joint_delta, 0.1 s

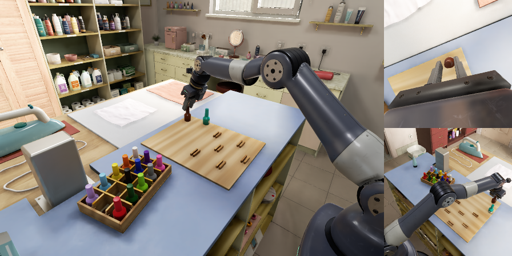R joints 16 64 31 6 61 -13, 773 -184 82, 40 -2 -91, -8 -100 -1, 30. Torso joints 530. Base. Camera 205 499 492, 53 -68 -51, -78 -63 2

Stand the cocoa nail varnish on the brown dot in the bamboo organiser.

R500501506500492500500 B500500500
